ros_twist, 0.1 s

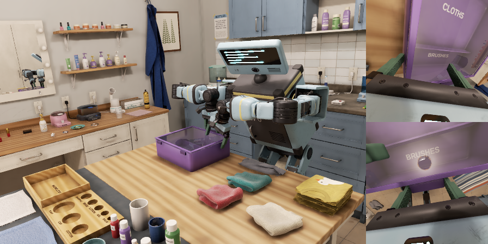R 324 -188 111, 0 -2 -100, -2 -100 2, 80. L 413 -81 107, 0 -41 -91, -2 -91 41, 110. Base. Camera 1435 928 619, -60 -75 -27, -76 64 -7

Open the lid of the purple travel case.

right_twist: {linear: {x: 0.000, y: 0.000, z: 0.000}, angular: {x: 0.00, y: 0.00, z: 0.00}}
right_gripper: {position: 0.070}
left_twist: {linear: {x: -0.003, y: -0.014, z: -0.014}, angular: {x: 0.00, y: 0.00, z: 0.00}}
left_gripper: {position: 0.110}
cmd_vel: {linear: {x: 0.000, y: 0.000}, angular: {z: 0.00}}
